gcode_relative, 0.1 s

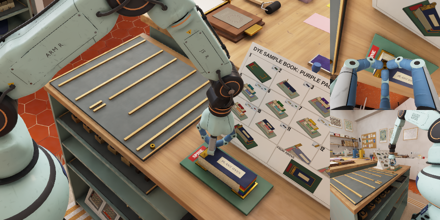R 443 -267 56, 0 0 -100, -5 -100 0, 10, tips 0 -13 131, 11 6 132, -11 7 132. Base. Camera -174 -639 880, 53 48 -70, 70 -72 3

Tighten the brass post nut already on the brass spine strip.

G91 G1 X0.6 Y-0.4 Z0.9 A0.0 B0.0 C-11.3 S0.0
M100 (middle) 0.0 -1.3 -0.2
